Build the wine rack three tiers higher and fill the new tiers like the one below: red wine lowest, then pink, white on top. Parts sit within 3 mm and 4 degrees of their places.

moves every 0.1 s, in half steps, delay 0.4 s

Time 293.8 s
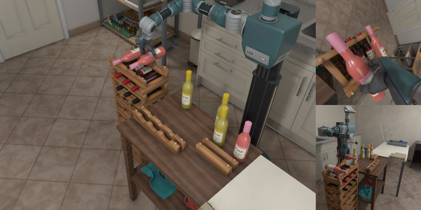C541 R486730614548588499431539561052t521512627i526580627m503578625r482573621l470592608e539668659

hold
hold
hold
hold
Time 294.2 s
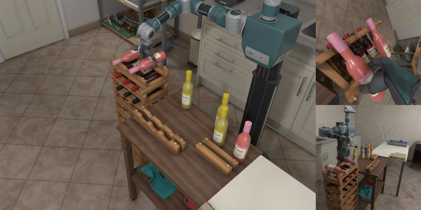C541 R486737615550586498435539565052t522512627i526580627m503578625r482573621l470592608e537669658

R501492499
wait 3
R503506500497498503500
R503518500494496506500
R504526501494496506500
R503528500497496506500
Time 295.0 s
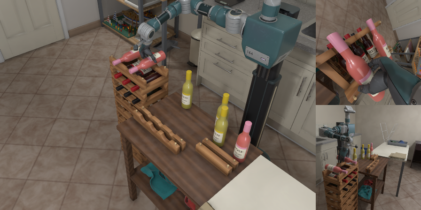C541 R486736615550587498434539565052t522512627i526580627m503578625r482573621l470592608e537669658

R503524500499498504500
R503516500
R503506500
R503502500
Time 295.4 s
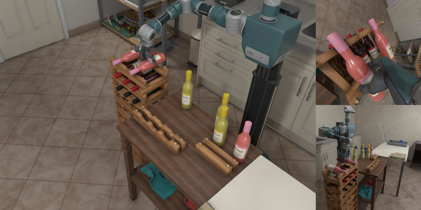C541 R486740615548588497432539562052t522512627i526580627m503578625r482573621l470592608e538669659

hold
hold
hold
hold
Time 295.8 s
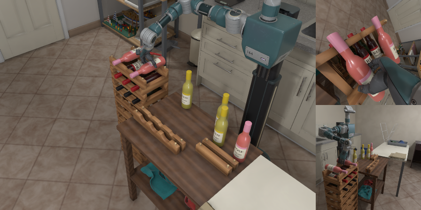C541 R486746615546588497431539561052t522512627i526580627m503578625r482573621l470592608e538669658

hold
R503496500
R503498500
hold
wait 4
